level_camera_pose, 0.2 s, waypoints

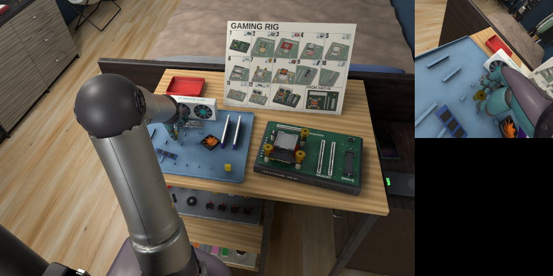R -174 735 716, -1 100 0, 1 0 100, 19, tips 15 28 125, 24 63 126, 6 61 125, -10 40 66, -21 39 60. Base. Camera 774, -6 73 68, 100 8 0
R457684429499600500501500600019t500500500i500500500m500500500r500500500l500500500 B500500500

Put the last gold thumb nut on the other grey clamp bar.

R456684429499600500501500600002t501510498i499494499m500497498r500500497l501500497
